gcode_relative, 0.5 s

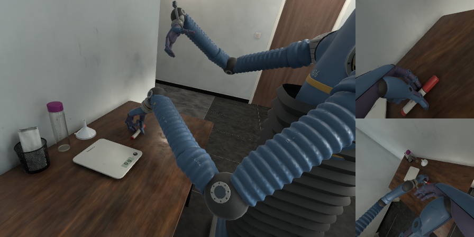R 670 -84 439, -75 61 -25, 58 42 -70, 116, tips 15 -27 139, 23 111 142, 6 111 142, -11 112 137. L 780 128 15, -1 0 -100, -100 1 1, 37, tips 15 -14 145, 24 -64 142, 7 -68 142, -9 -34 64. Camera 387 824 521, 24 -85 -46, -94 -33 12

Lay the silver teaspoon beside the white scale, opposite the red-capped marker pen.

T1 G91 G1 X0.3 Y0.2 Z-0.2
T2 G91 G1 X-10.7 Y-17.4 Z56.5 A0.0 B0.0 C0.0 S48.6
T2 M100 (thumb) -0.1 1.6 -0.5
T2 M100 (index) 0.0 -7.6 0.0
T2 M100 (middle) 0.0 -4.6 0.0
T2 M100 (ring) 0.1 1.6 3.4
